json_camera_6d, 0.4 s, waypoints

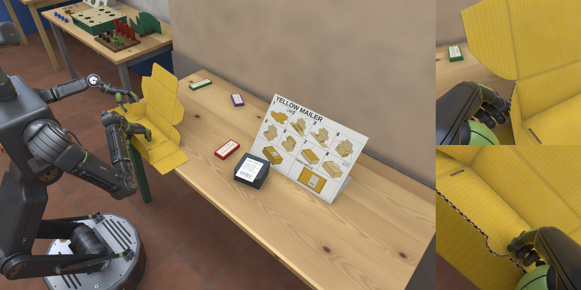R -386 -15 1455, -1 75 66, 67 -48 56, 90, tips 15 -8 124, 21 98 125, 3 96 124, -13 91 122, -27 91 109. L -460 -199 1592, 40 89 19, -87 44 -23, 47, tips 15 -16 124, 20 -79 125, 4 -78 125, -13 -78 122, -27 -80 109. Base. Camera 1808, 0 -72 -69
{"right": {"position": [-0.386, -0.015, 1.455], "rotation": [-0.738, -0.449, 0.503, 0.674, -0.483, 0.558], "gripper": 0.090, "thumb": [0.015, -0.008, 0.124], "index": [0.021, 0.098, 0.125], "middle": [0.003, 0.096, 0.124], "ring": [-0.013, 0.091, 0.122], "little": [-0.027, 0.091, 0.109]}, "left": {"position": [-0.460, -0.199, 1.592], "rotation": [0.294, 0.071, -0.953, -0.866, 0.442, -0.234], "gripper": 0.047, "thumb": [0.015, -0.016, 0.124], "index": [0.020, -0.079, 0.125], "middle": [0.004, -0.078, 0.125], "ring": [-0.013, -0.078, 0.122], "little": [-0.027, -0.080, 0.109]}, "base": [0.000, 0.000, 0.000]}

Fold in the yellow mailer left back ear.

{"right": {"position": [-0.387, -0.005, 1.460], "rotation": [-0.741, -0.444, 0.504, 0.670, -0.452, 0.588], "gripper": 0.088, "thumb": [0.015, -0.008, 0.125], "index": [0.021, 0.097, 0.125], "middle": [0.004, 0.094, 0.125], "ring": [-0.013, 0.091, 0.122], "little": [-0.028, 0.093, 0.108]}, "left": {"position": [-0.449, -0.174, 1.562], "rotation": [0.387, 0.217, -0.896, -0.866, 0.418, -0.273], "gripper": 0.046, "thumb": [0.015, -0.016, 0.124], "index": [0.021, -0.076, 0.125], "middle": [0.004, -0.078, 0.125], "ring": [-0.013, -0.078, 0.122], "little": [-0.027, -0.080, 0.109]}, "base": [0.000, -0.001, 0.000]}
